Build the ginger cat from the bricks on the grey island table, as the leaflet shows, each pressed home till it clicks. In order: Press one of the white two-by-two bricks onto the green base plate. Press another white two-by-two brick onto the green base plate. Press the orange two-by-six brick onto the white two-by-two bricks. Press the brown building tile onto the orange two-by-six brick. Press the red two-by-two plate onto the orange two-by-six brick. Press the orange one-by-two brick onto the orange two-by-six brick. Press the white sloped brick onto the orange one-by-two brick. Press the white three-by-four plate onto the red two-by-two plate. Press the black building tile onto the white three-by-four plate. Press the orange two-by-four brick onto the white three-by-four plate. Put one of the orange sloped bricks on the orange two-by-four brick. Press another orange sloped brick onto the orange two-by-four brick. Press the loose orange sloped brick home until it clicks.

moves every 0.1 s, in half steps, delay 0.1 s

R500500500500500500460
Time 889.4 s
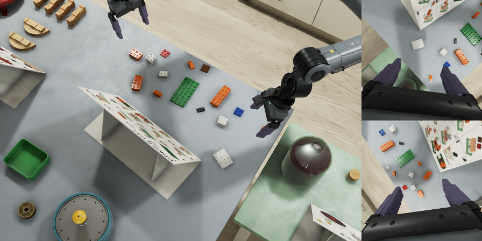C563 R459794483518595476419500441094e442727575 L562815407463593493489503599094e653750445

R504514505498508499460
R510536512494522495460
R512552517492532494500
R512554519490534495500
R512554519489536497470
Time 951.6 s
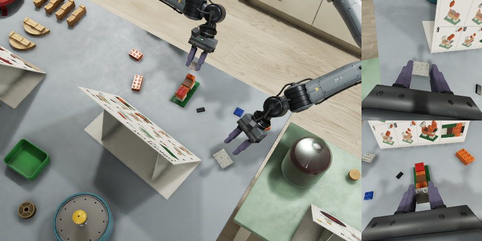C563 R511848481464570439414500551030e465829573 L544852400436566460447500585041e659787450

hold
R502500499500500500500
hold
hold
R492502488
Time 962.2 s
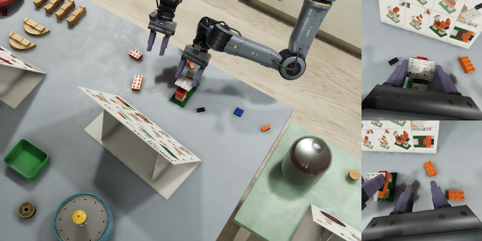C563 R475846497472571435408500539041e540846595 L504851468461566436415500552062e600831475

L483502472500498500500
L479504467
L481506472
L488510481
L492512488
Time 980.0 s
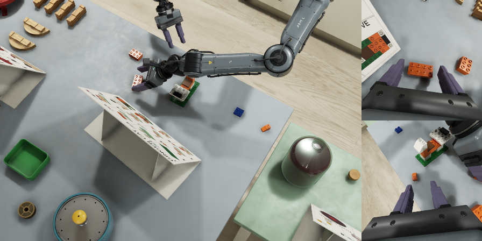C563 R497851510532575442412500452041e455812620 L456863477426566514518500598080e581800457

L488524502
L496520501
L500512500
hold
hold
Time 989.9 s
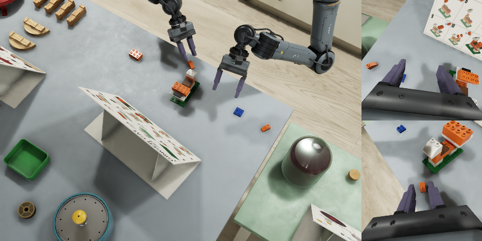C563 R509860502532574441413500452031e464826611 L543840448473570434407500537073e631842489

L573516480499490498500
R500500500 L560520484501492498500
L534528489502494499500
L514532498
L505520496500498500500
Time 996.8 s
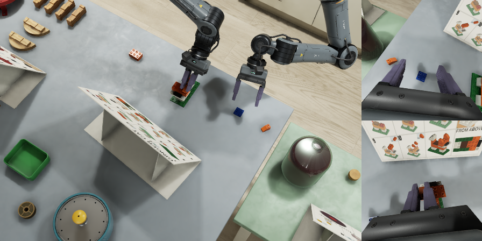C563 R504847456466575443414500552014e469756519 L559847443478571433405500530073e651837490

R500508500
R500506500502500499500
R499506502
hold
R501506502
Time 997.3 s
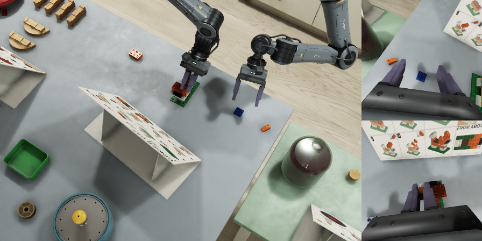C563 R504848456466575443414500552014e469758519 L559847443478571433405500530073e651837490

hold
hold
R499508504
R499510504502500499500
R499510504
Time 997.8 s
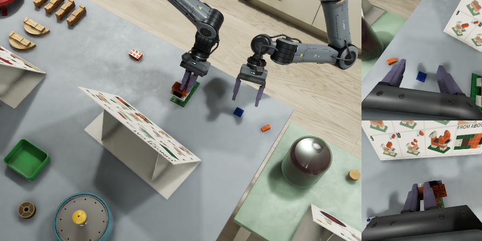C563 R504849456466575443414500552014e469758519 L559847443478571433405500530073e651837490

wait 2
R499504502
R500500500500500500512
hold
R500498500
hold
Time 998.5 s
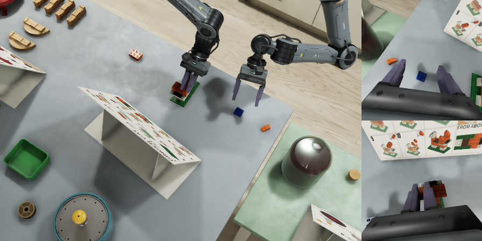C563 R504849456466574443414500552014e469758519 L559847443478571433405500530073e651837490

hold
R500500500
R500498500
R500492500
R498482501 L504502499500502500460
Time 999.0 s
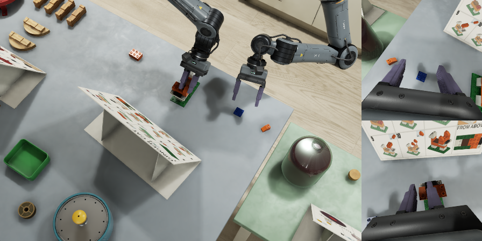C563 R504848456466575443414500552026e469758519 L559847443478571433405500530073e651837490

R495464506e505454503 L515508489500514500460
R489452518e501436510 L530516480500528500460
R471458542500496500500e469450535 L539520478499534498500
R453472565499494502500 L537520478502536499470e596428487
R442484576499492502500 L535518479502536501500e591420497
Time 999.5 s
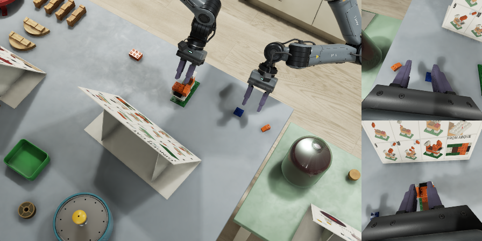C563 R499838463467574442413500550026e466747523 L566851439465571438413501550041e666828488

R440494583498492501500 L536520483502536499500e582410489
R443498580496492501500e417514599 L539518478500536500500
R442502578496492501500 L537518478500536500500
R444510578498492501500 L536520481500536500500
R448514570499492502500 L536518481500536500500
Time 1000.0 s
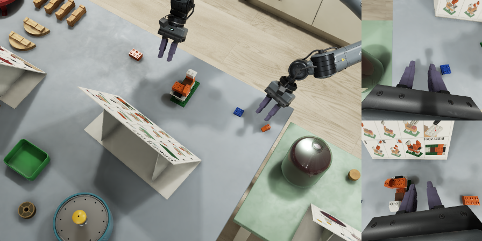C563 R483837486471572437410501543026e444747548 L576856433447572455436500576032e686806486

R460526554498494501500e450560643 L534516481500530500500
R472536540498494501500e466578636 L531512484500522500500
R482538522e486564592 L519508492500512500500
R494534506498498501500e495538544
R499520498498498501500
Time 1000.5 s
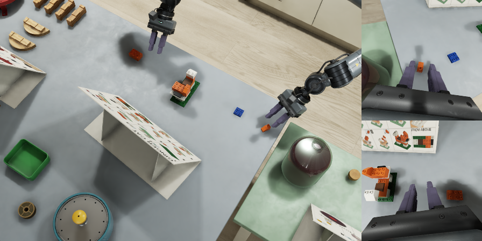C563 R474846497473571435408500539026e433762583 L584860430439572467453500588032e692793486

hold
R500500500
hold
hold
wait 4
L489512493502504499500
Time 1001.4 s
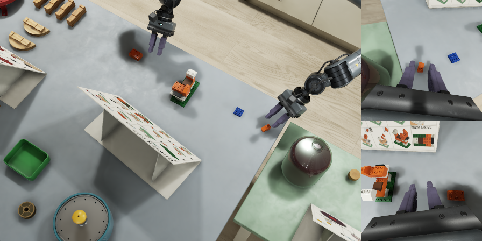C563 R474847497473571435408500538026e433764585 L583859429439572467453500588032e692793486

L478524490502506499500
L476526489500506500500
L481528493500506500500
L491526497500504500500
L498520499
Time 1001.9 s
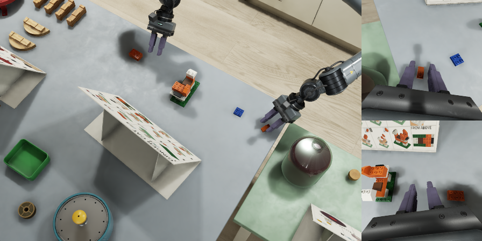C563 R474847497473571435408500538026e433764585 L579865427437572470457500590032e687800483

L500512500
L500504500
hold
L500500500500500500468
L500500500
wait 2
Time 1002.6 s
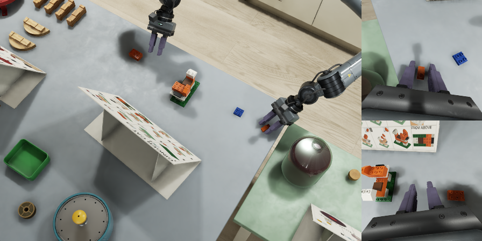C563 R474847497473571435408500538026e433764585 L578868427437572471458500591032e686803484

hold
hold
hold
hold
R471500507e499514552 L492474502500498500500
R440500516e505518597 L481446508500496500500
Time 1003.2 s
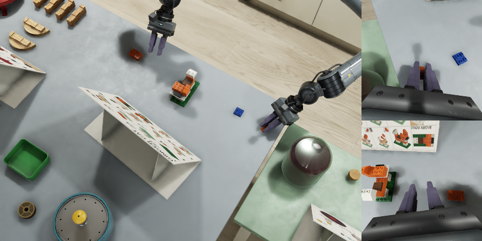C563 R474847497473571435408500538026e433764585 L578868427437572471458500591014e687803484

R417502523 L466430519500490500500
R409500524 L453424523500486500500
R415500522 L446424527500484500500
R428498518 L438428530500482500500
R444498515 L431440534502482499500
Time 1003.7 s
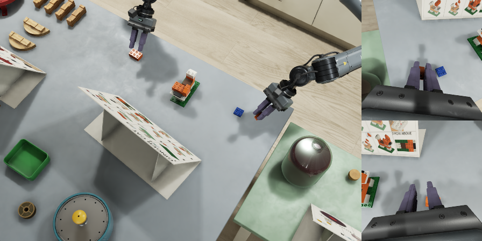C563 R453847502473571435408500538026e435767611 L568849432440572464449500586014e683802478

R455500512 L426452537502484499500
R475500506 L430468536499486498500
L437482532499488498500
L440488529500490500500e396498442
L447492527502490499500e416452425
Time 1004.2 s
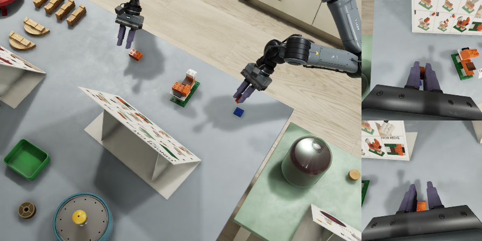C563 R443847505473571435408500538026e438767618 L549838442446572456436500577014e655815463

L456496522502492499500e430418423
L458500521502492499500e432406427
L461502522502492499500e422396436
L457500524502492499500e404386448
L453500525502492499500e390384463
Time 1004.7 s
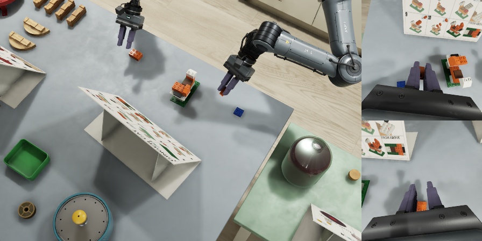C563 R444847505473571435408500538026e438767618 L537837448450572452431500572014e633794444

L451502525501490498500e377390481
L448504529501490498500e370396505
Re499496498 L432506538500486500500e345400527
L421510543500484500500e338412552
L417514544499484498500e352432569
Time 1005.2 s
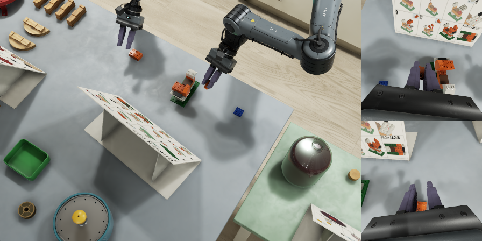C563 R444848505473571435408500538026e438768618 L521838456455572447423500564014e597764441

L425520542501484498500e375452576
L436520538502486499500e401458574
L447520531500490500500e424470567
L459516523500494500500e446480554
L472510517500496500500e464484540
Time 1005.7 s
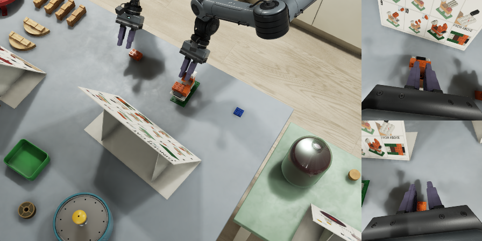C563 R444847505473571435408500538026e438767617 L501843466464572441415500553014e564750461

L486504509e485488519
hold
L500500500
hold
hold
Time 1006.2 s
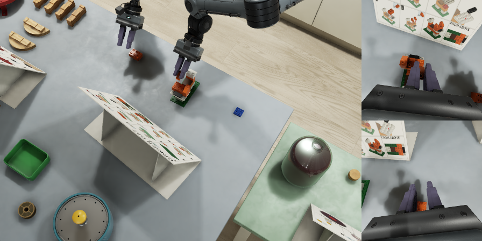C563 R444847505473571435408500538026e438767618 L497844469465572441414500551014e559748467

hold
hold
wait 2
L494502487
L487504477
L484506476
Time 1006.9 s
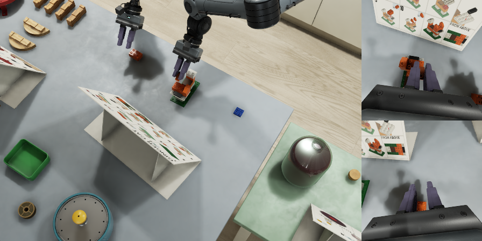C563 R444847505473571435408500538026e438767618 L496844467465572441414501551014e560749466

L487508479502500499500
L491510486
L497510490
L499510496
L500510500
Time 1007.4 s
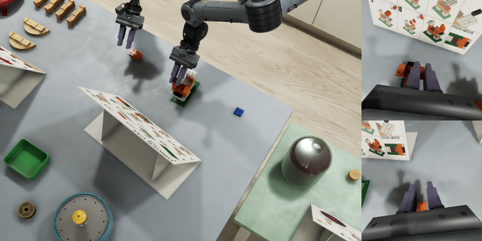C563 R444847505473571435408500538026e438767618 L494847462465573441414500551014e561750464

L500508500
L500508500
L500506500
L502506499
hold
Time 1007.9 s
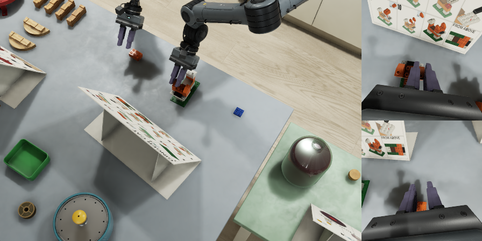C563 R444847505473571435408500538026e438767618 L494848462465573441414500551014e561752465

L502506499
hold
hold
L502508501
L504510501
L504510501501500498500
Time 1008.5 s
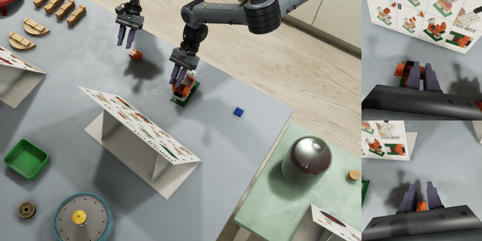C563 R444847505473571435408500538026e438767618 L494849462465573441414500551014e560752465

hold
hold
L502504499502500499500
L500500500500500500512
hold
L500498500
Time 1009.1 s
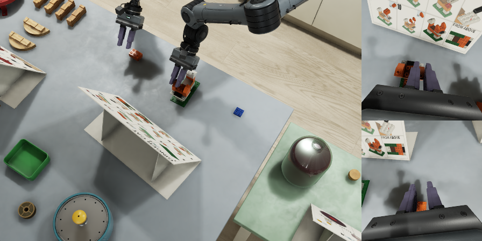C563 R444847505473571435408500538026e438767618 L494849463465572441414500552014e560752465

hold
L500500500
hold
L500498500
L500492500
L500482500
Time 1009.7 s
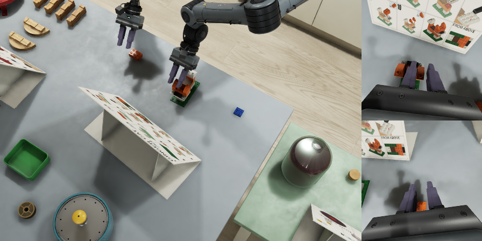C563 R444847505473571435408500538026e438767618 L494849463465573441414500552026e560752465

L502466499
L506452498
L522452497e518452497
L543460497499500502500e520438502
L551480497e517456501
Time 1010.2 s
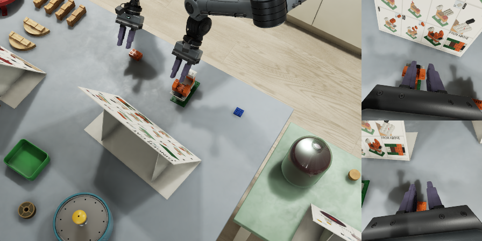C563 R444847505473571435408500538026e438767618 L497838462464572441414500552026e563744464

L549500495498498501500
L534516496498498501500
L518522499
L508516500
hold
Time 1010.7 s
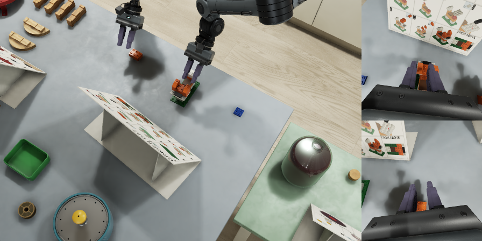C563 R444847505473571435408500538026e438767618 L507839461464571440414500551026e566740463

L500500500
hold
L498500499
L491502486
L486508475
L487518477
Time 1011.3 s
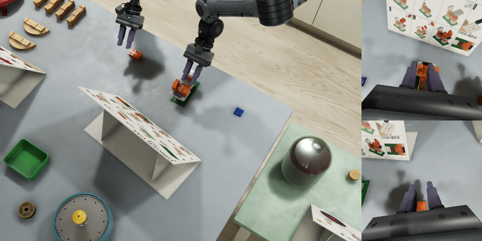C563 R444847505473571435408500538026e438767618 L506840460464571440414500551026e567740462

L491528484
L496530493
L499526498
L500522500
L500516500
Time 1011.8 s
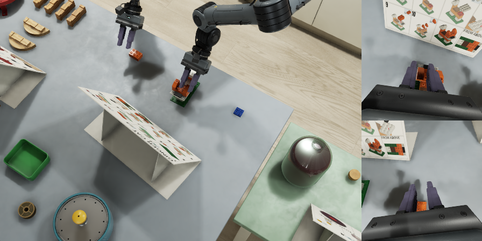C563 R444847505473571435408500538026e438767618 L504847456464571439414500551026e566745461

L500508500
hold
hold
L500500500498500501474
hold
hold
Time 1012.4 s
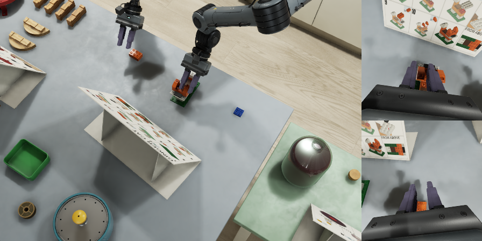C563 R444847505473571435408500538026e438767618 L504849456464571439414500551026e565747461

hold
hold
hold
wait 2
L500502500502500499500
L502506501
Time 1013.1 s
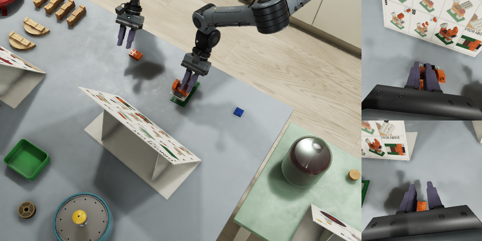C563 R444847505473571435408500538026e438767618 L504849456464570439414500551014e565747461

L503508503
L503510503501500498500
hold
hold
L501504502502500499500
L500500500500500500512
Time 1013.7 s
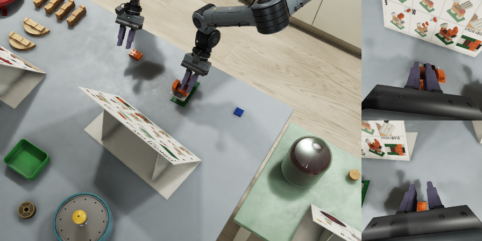C563 R444847505473571435408500538026e438767617 L504849456464570439414500551014e565747461

hold
hold
hold
hold
hold
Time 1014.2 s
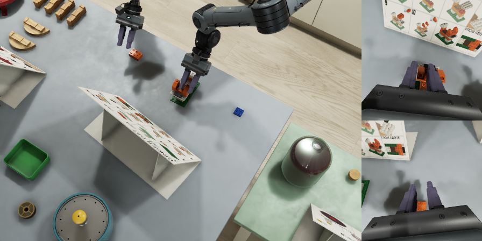C563 R444847505473571435408500538026e438767618 L504849456464570439414500551026e565747461

L500498500
L500490500
L501480502
L506466513e504472505
L514452525500500500540e503464510
L523446541500500500540e496444526
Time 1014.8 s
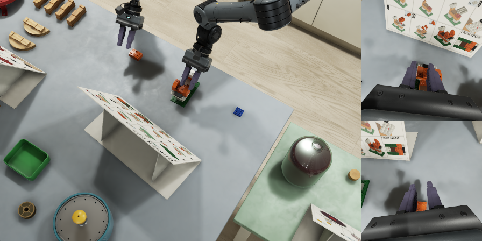C563 R444847505473571435408500538026e438767618 L505843458464570439414500551026e566744461

L530444551500500500540e485418555
L530448549500500500540e485420561
L528456544499498498540e493442546
L521466535499498498540e495456539
L514476525500500500540e497458539
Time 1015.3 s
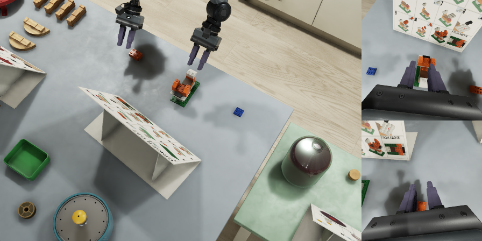C563 R444847505473571435408500538026e438767618 L513829471464570439414500551037e564726473

L509486514e499472525
hold
hold
hold
hold
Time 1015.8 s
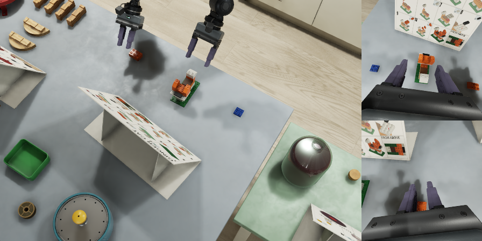C563 R444847505473571435408500538026e438767618 L515826474464570439414500551067e564720478

hold
hold
hold
hold
hold
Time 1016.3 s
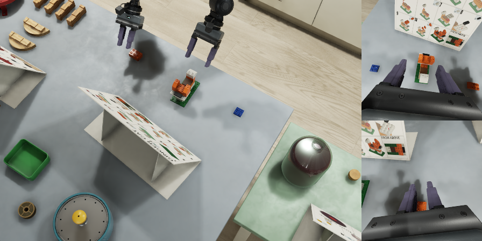C563 R444847505473571435408500538026e438767618 L514826474464570439414500551070e564720478

hold
hold
hold
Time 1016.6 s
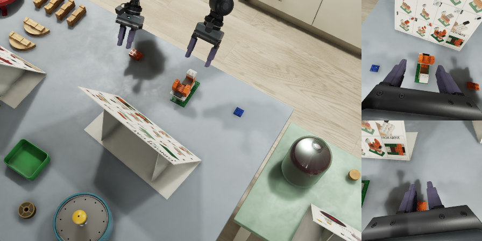C563 R444847505473571435408500538026e438767618 L514826474464570439414500551070e564720478

hold
hold
hold
hold
hold
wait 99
done
